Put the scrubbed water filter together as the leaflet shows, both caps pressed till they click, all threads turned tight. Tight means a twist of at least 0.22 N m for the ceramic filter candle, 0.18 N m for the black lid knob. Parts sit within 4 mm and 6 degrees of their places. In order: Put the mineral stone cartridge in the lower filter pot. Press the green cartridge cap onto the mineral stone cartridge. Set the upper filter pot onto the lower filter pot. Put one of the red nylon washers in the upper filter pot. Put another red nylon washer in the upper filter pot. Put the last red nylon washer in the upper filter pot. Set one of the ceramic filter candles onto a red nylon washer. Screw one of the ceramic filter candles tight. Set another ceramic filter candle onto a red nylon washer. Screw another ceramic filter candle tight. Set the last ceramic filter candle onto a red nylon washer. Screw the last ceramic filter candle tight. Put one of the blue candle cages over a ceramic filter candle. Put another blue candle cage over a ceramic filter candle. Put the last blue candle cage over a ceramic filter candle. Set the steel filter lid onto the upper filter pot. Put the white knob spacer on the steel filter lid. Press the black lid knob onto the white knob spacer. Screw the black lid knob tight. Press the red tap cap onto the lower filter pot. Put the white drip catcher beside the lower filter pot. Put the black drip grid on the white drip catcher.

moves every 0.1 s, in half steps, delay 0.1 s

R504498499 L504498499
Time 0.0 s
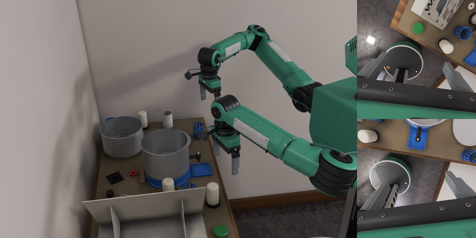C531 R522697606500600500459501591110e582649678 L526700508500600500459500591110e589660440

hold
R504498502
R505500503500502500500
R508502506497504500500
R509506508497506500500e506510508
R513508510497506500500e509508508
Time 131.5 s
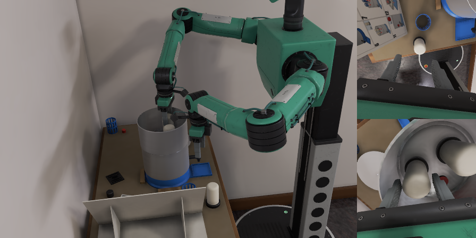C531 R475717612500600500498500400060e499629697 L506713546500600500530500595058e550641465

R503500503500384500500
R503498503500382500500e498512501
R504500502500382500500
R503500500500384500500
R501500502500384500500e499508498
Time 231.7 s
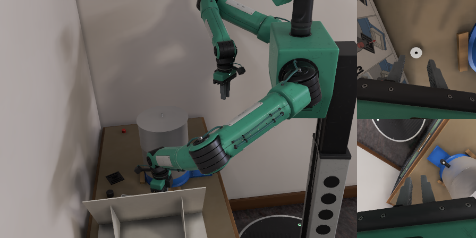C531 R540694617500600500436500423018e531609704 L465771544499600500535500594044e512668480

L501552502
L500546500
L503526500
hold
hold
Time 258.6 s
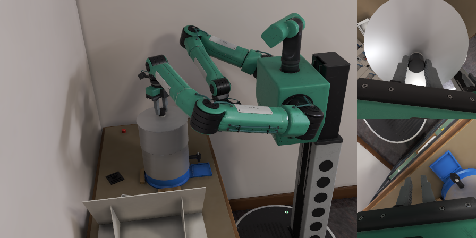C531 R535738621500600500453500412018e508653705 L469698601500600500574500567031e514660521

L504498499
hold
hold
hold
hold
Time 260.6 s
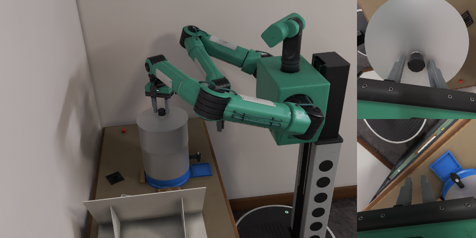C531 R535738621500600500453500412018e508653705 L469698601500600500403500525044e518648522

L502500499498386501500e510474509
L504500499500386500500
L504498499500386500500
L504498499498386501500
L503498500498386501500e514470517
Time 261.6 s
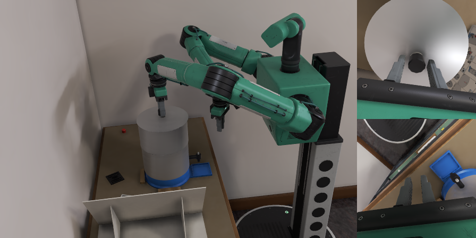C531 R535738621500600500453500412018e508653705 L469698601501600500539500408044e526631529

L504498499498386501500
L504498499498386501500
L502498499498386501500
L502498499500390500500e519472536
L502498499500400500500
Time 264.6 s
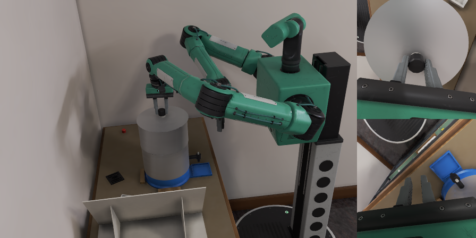C531 R535738621500600500453500412018e508653705 L469699601499600500403499523031e519647522

L503506500500618497500
L503506500500618497500e489528499
L503506500500618497500
L503506500500618497500
L503506500500618497500
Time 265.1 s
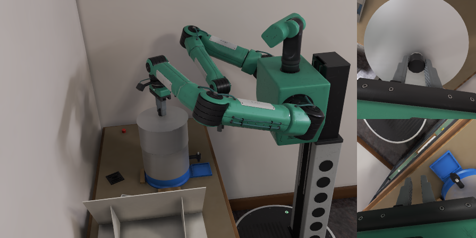C531 R535738621500600500453500412018e508653705 L469699601499600500474500597031e516654521

L503506500499618498500e490526503
L503506500499618498500
L503504500499614498500
L503498500499604498500
L503496500499578498500
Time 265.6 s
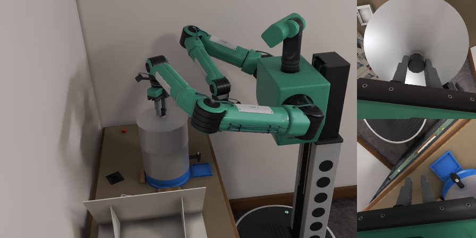C531 R535738621500600500453500412018e508653705 L469699601500600500570500572031e514660521

L503496500500538500500
hold
hold
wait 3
L503496497
hold
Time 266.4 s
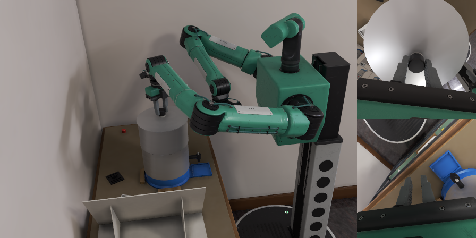C531 R535738621500600500453500412018e508653705 L469699601500600500581500559031e514661521

hold
L503496500
hold
L503496500500500500513
hold
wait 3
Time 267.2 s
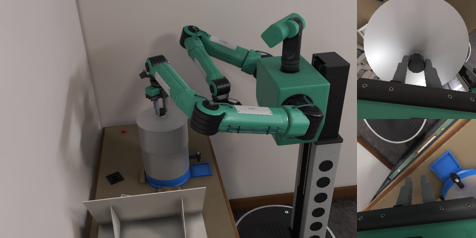C531 R535738621500600500453500412018e508653705 L469698601500600500581500559032e514661521

hold
L502500499500494500500
L502500499500462500500e501490504
L503498500500426500500
L504498499498402501500
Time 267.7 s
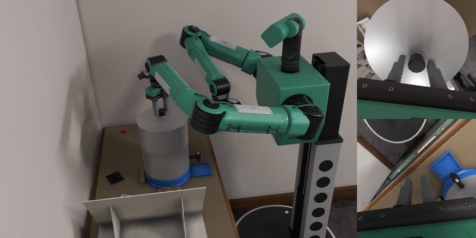C531 R535738621500600500453500412018e508653705 L469698601500600500561500579044e514658521

L504498499500392500500
L502498499500386500500e505480503
L502498499500386500500
L503498500500386500500
L503500500500386500500
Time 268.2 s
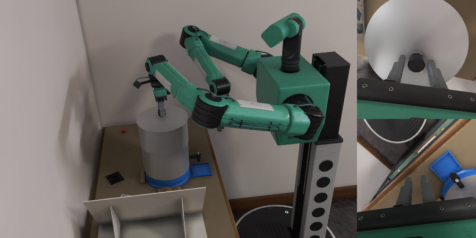C531 R535738621500600500453500412018e508653705 L469698601500600500474500596044e516654521

L503498500500386500500e508476506
L503498500500386500500
L504498499498386501500
L503498497498386501500
L502498499500386500500e509474508
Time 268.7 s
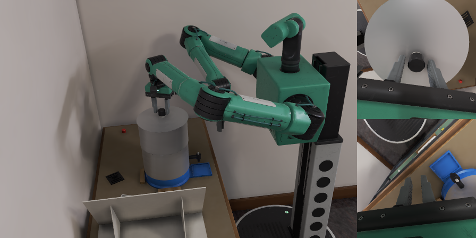C531 R535738621500600500453500412018e508653705 L469698601500600500403500525044e518648522

L502498499500386500500
L503498500500386500500
L503498500498386501500
L504498499498386501500e513472515
L504498499500386500500
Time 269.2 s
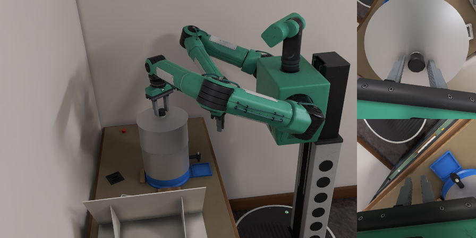C531 R535738621500600500453500412018e508653705 L469698601500600500439500421044e522639525

L504498499500386500500
L502498499498386501500e513470518
L502498499498386501500
L503498500498386501500
L503500500500386500500e516470526
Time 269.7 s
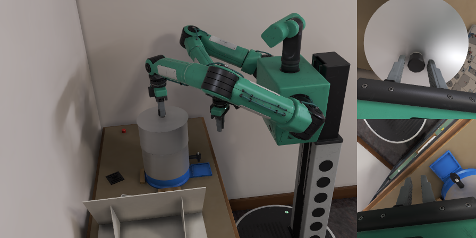C531 R535738621500600500453500412018e508653705 L469698601500600500539500408044e526631528

L503498500500386500500
L503496497497386500500
L503498497497388500500
L502500499500394500500
L503498500500408500500
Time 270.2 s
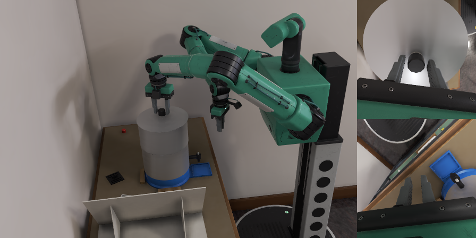C531 R535738621500600500453500412018e508653705 L469698601500600500597500477044e531624534

L503498500500444500500
L503498497500480500460
L503498497500498500460
L502498499500502500467
hold
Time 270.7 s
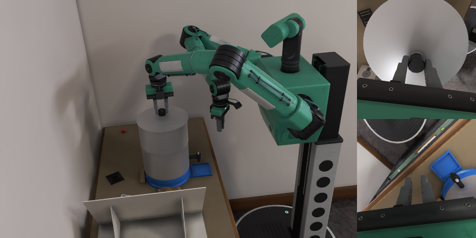C531 R535738621500600500453500412018e508653705 L469698601500600500599500511031e533620537

L503500500500506500500
L504504499500538500500e491512495
L504508499500574500500
L503508500500600500500
L503508500503612500500
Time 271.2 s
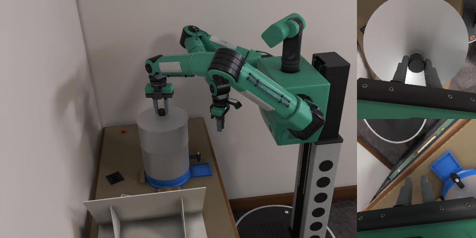C531 R535738621500600500453500412018e508653705 L469698601500600500594500465031e531624534

L503508500503616500500
L502508499502614499500
L502508499502616499500e476538478
L503508500502616499500e479536481
L503508500502616499500e478540482
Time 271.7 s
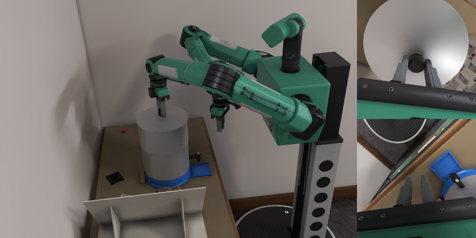C531 R535738621500600500453500412018e508653705 L469699601499600499516499401031e525632528

L503506500502616499500e478542482
L503506500503616497500
L503506500503616497500
L503506500502616499500e482538491
L503506500502616499500
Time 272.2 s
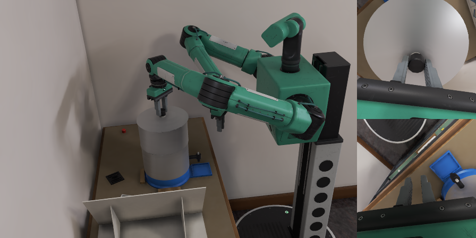C531 R535738621500600500453500412018e508653705 L469699601499600499429499430031e522640524

L503506500502616499500
L503506500500616497500e483534496
L503506500500616497500
L503506500500616497500
L503506500500616497500
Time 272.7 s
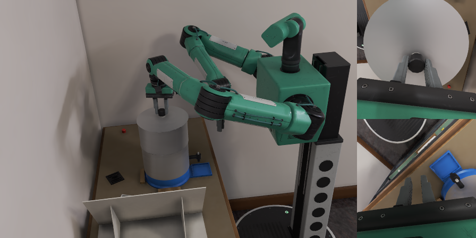C531 R535738621500600500453500412018e508653705 L469699601499600500407499537031e518649522

L503506500500616497500e488526502
L503506500500616497500
L503506500499616498500
L503506500499616498500
L503506500499616498500
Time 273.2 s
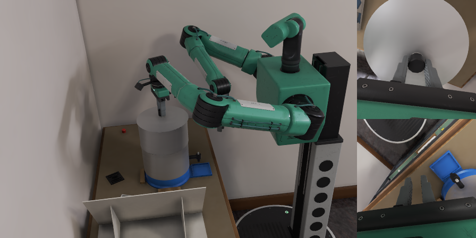C531 R535738621500600500453500412018e508653705 L469699601499600501487499599031e516655521

L503506500499614498500e489524506
L502504499499614498500
L502500499499608498500
L502496499497592500500
L503496500498556501500
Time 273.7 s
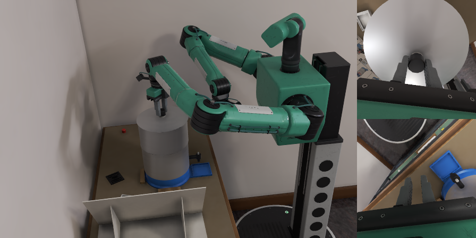C531 R535738621500600500453500412018e508653705 L469699601500600500575500566031e514660521

L504496499500520500500
L504496499500504500500
hold
hold
L503498500500500500513
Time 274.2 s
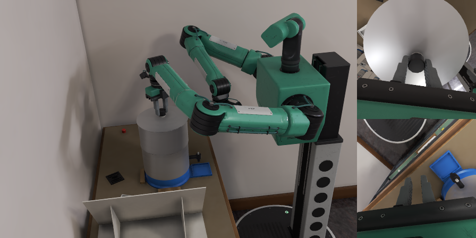C531 R535738621500600500453500412018e508653705 L469699601500600500581500559031e514661521

hold
hold
hold
L502498499500492500500
L502498499500460500500e501490504
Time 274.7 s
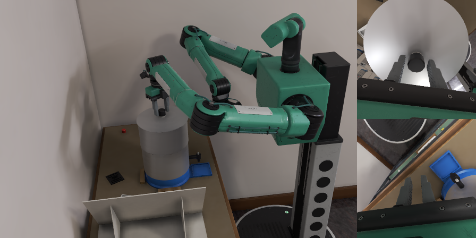C531 R535738621500600500453500412018e508653705 L469699601500600500580500560044e514661521

L503498500500426500500
L504498499500402500500
L503498497500392500500
L502498499500388500500e505480503
L503498500500386500500
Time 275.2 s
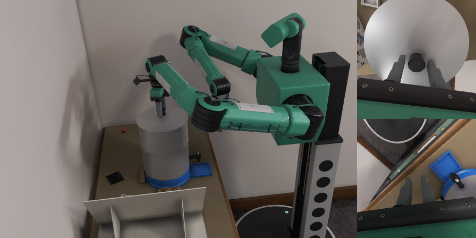C531 R535738621500600500453500412018e508653705 L469699601500600500505500600044e515656521

L503498500498386501500
L503500500498386501500
L503500500500386500500e508478506
L503498500500386500500
L502496499500386500500
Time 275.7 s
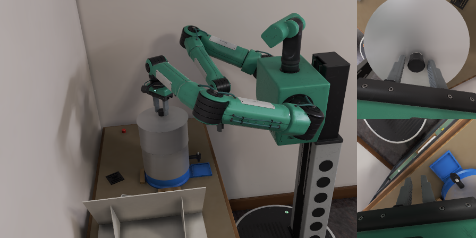C531 R535738621500600500453500412018e508653705 L469699601500600500416500554044e518650522

L503498500500386500500
L504500499500386500500e509474508
L503498497498386501500
L504496499498386501500
L503498500500386500500
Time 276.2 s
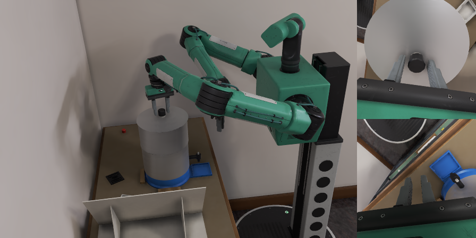C531 R535738621500600500453500412018e508653705 L469699601500600500412500453044e520643524

L502498499500386500500e510472512
L502498499498384501500
L503498500498386501500
L503500500498386501500
L502498499498386501500e517470520
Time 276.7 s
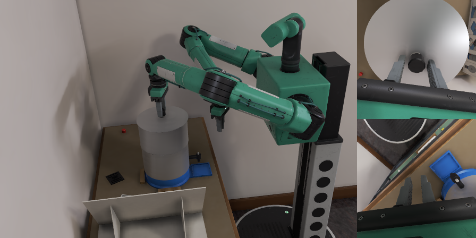C531 R535738621500600500453500412018e508653705 L469699601500600500498500400044e524635527

L503498497500386500500
L504498499500386500500
L503498500500386500500
L503498500498386501500e518466532
L503498500497388500500
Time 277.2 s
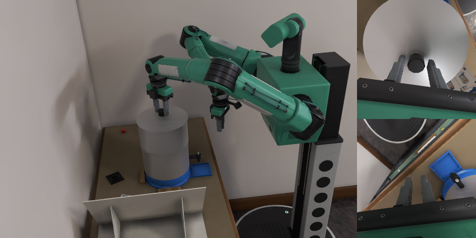C531 R535738621500600500453500412018e508653705 L469699601500600500586500449044e529626532

L504498499497396500500
L503498497500408500500
L502498499500444500500
L502498499500480500460
L502500499500498500460
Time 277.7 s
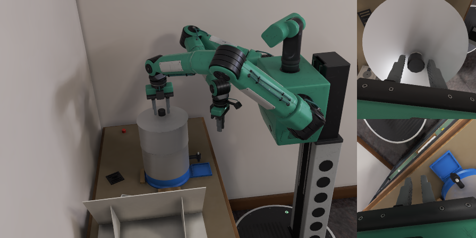C531 R535738621500600500453500412018e508653705 L469699601500600500599500511042e533620538

L503500497500500500460
L504498499500500500490
L504500499500508500490
L503504500500540500490
L502508499500574500500
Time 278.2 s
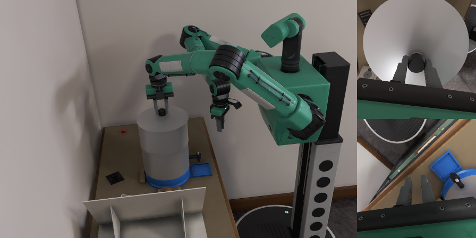C531 R535738621500600500453500412018e508653705 L469699601500600500600500499031e532621536

L502508499502598499500
L502508499502610499500e475536474
L502508499503616500500e477538475
L502508499502616499500e475542476
L502508499502616499500e475542476
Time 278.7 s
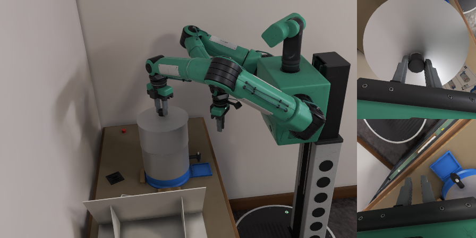C531 R535738621500600500453500412018e508653705 L469699601500600499564500423031e528627531

L502508499502616499500e475542479
L502508499502614499500e478542482
L502508499502616499500e479542484
L502508499502616499500e480540485
L502508499502616499500e479540487
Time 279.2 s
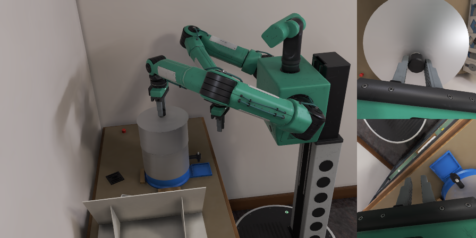C531 R535738621500600500453500412018e508653705 L469699601499600499455499411031e523638525

L503508500502616499500e480540488
L501508502502616499500e482538491
L501508502500616497500e484538493
L503508500500616497500e482538494
L503506500500616497500e485536494
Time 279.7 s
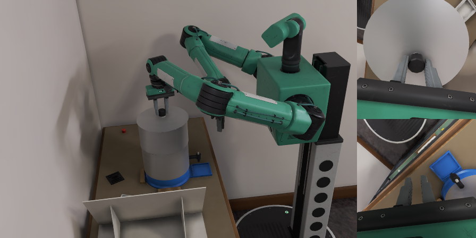C531 R535738621500600500453500412018e508653705 L469699601499600500400499495031e519646522

L503506500500614497500
L503508500500614497500
L503508500500614497500
L503508500500610497500e489528499
L503508500500600497500e490522503
